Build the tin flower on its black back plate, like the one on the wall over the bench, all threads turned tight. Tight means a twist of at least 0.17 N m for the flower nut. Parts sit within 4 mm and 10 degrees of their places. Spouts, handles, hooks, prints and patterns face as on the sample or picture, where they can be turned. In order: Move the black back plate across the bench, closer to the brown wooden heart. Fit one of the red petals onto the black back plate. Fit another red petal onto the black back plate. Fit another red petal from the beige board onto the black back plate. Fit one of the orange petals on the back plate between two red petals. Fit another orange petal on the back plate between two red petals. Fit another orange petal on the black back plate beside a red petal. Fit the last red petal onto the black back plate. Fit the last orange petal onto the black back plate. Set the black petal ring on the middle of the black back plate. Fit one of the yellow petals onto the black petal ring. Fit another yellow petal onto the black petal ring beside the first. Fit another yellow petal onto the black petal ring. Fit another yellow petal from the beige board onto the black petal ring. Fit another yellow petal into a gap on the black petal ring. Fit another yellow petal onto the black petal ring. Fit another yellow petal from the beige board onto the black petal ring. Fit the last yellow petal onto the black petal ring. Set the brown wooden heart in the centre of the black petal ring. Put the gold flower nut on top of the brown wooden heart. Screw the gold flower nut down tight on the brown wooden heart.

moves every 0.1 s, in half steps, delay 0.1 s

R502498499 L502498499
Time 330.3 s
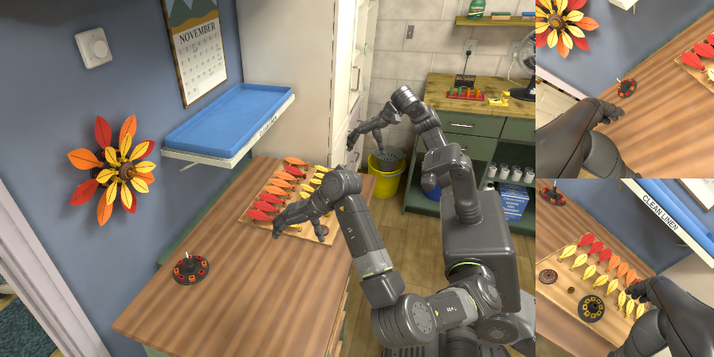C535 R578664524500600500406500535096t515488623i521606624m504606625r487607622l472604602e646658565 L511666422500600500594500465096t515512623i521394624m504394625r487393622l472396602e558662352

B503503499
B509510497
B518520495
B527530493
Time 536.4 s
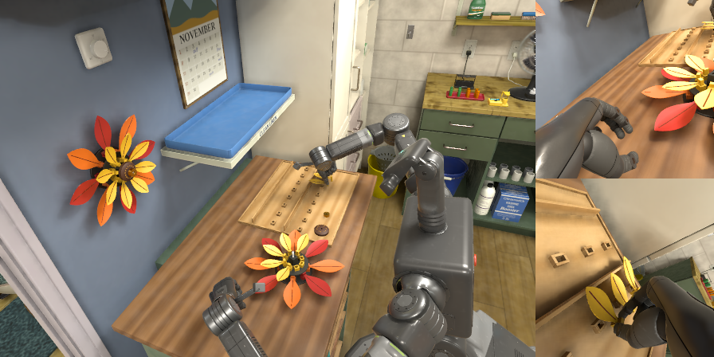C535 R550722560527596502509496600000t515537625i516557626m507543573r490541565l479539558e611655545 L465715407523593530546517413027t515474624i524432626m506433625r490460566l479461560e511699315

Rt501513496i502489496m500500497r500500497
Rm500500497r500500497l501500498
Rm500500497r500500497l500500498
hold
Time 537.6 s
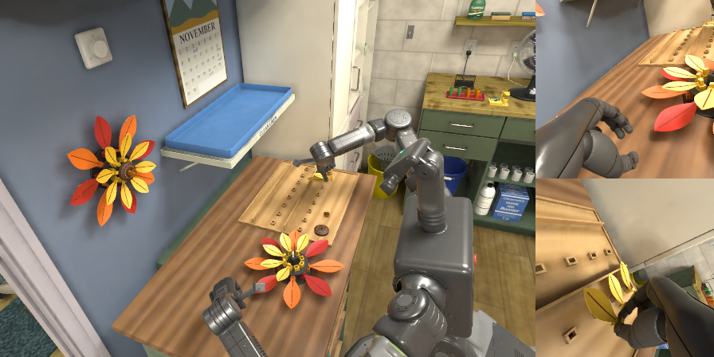C535 R546711550526597504498496600000t515538625i517557625m507544564r490542556l478541551e610651543 L465715407523593530546517413027t515474624i524432626m506433625r490460566l479461560e511699315

R467470392498452504500e476472485
R468472391496450505500e474472482
R468474391495450504500e471472482
R468474394495450504500e470472480
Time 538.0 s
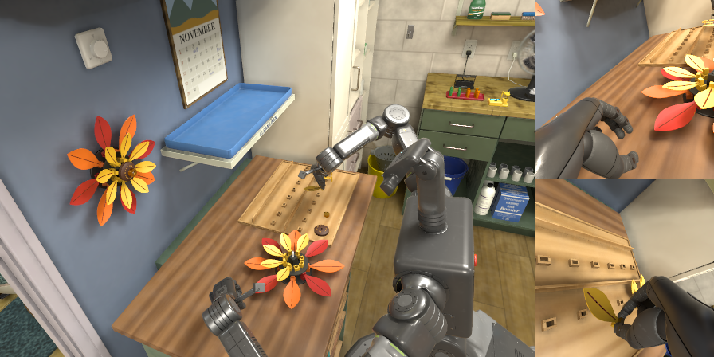C535 R539705528520597512463496593000t515538625i517557625m507545563r489543556l478541551e606644540 L465715407523593530546517413027t515474624i524432626m506433625r490460566l479461560e511699315

R467474392495450504500
R468474394497452502500
R468474394497452502500
R468476394495450504500e461476472
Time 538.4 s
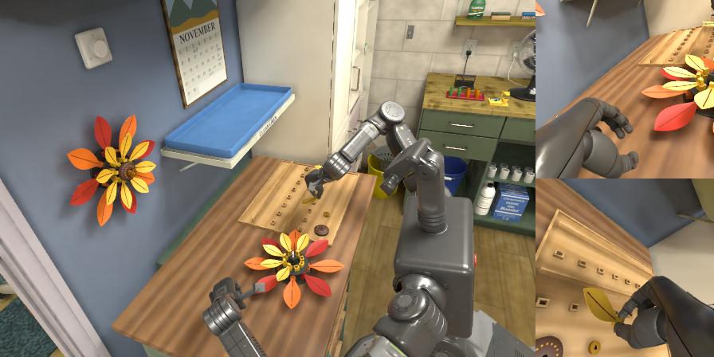C535 R531700505514598516433497574000t515538625i517557625m507545563r489543556l478541551e598639535 L465715407523593530546517413027t515474624i524432626m506433625r490460566l479461560e511699315

R468476394494450502500e463476470
R469474396494450502500e462478469
R467474397494450502500e460484470
R467474397494450502500e459488468
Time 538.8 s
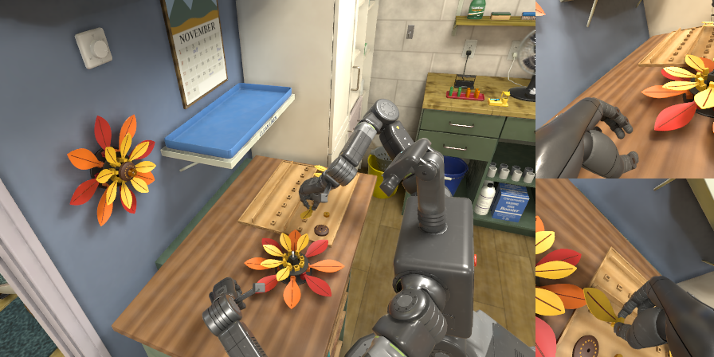C535 R524695483507598517411498546000t515538625i517557625m507545563r489543556l478541551e590634529 L465715407523593530546517413027t515474624i524432626m506433625r490460566l479461560e511699315

R466476395493450500500e456494468
R467478397493452500500e453498468
R467484397494452502500e450500463
R466498395496450501500e442512466
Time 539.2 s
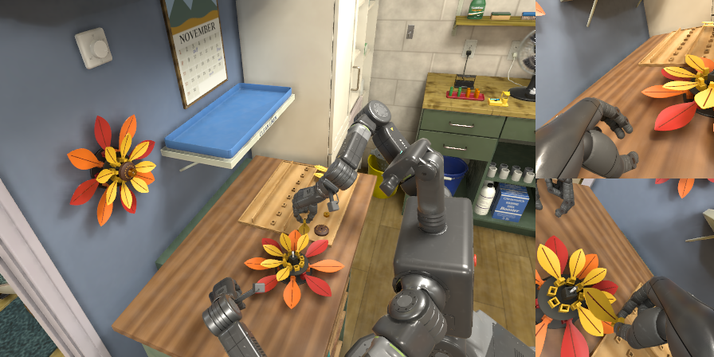C535 R517691461501599514401500512000t515538625i517557625m507545563r489543556l478541551e580631521 L465715407523593530546517413027t515474624i524432626m506433625r490460566l479461560e511699315

R466518398494450499500e440520467
R471540414494454499500
R480562440496464501500
R490566467496478501500
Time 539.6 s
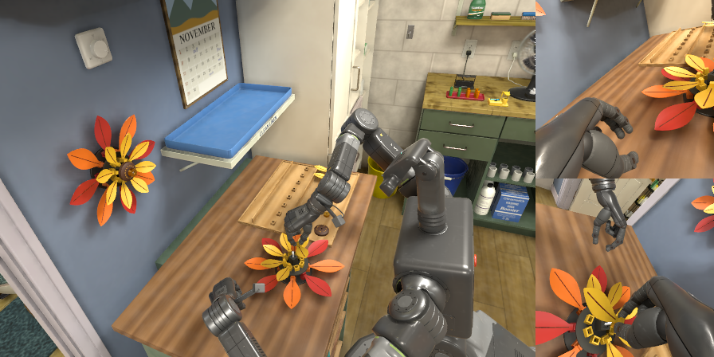C535 R510696441498599511403500478000t515538625i517557625m507545563r489543556l478541551e568634514 L465715407523593530546517413027t515474624i524432626m506433625r490460566l479461560e511699315

R498556487497490500500
R500536497498496501500
hold
hold
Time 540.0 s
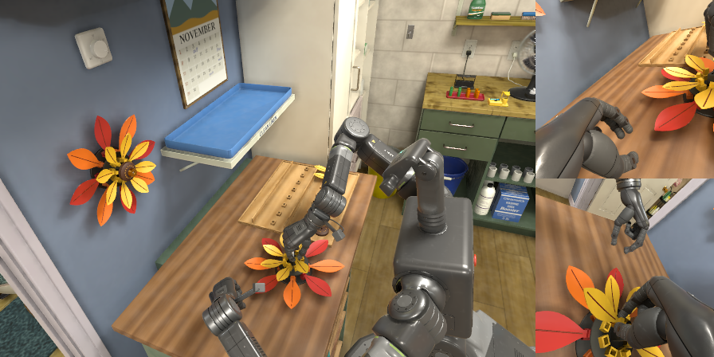C535 R509707438497599510405500470000t515538625i517557625m507545563r489543556l478541551e562642513 L465715407523593530546517413027t515474624i524432626m506433625r490460566l479461560e511699315

hold
Rt503513495
R502498503
hold
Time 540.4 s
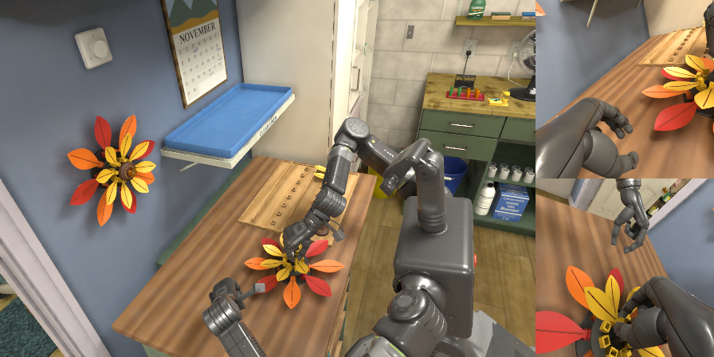C535 R509707438496599510405499470000t516538624i517557625m507545563r489543556l478541551e562642513 L465715407523593530546517413027t515474624i524432626m506433625r490460566l479461560e511699315

R502498503
Rt501512496
hold
hold
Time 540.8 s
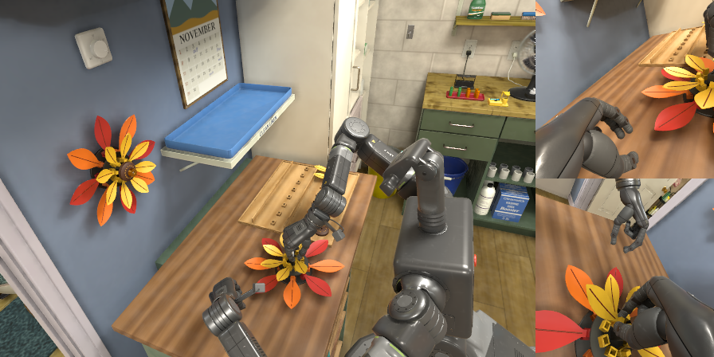C535 R509707438496599510405499470000t516538624i517558625m507545563r489543556l478541551e562642514 L465715407523593530546517413027t515474624i524432626m506433625r490460566l479461560e511699315

R504500502500500503500
R505504504499500506500
R505506504499498508500
R505508504500498510500
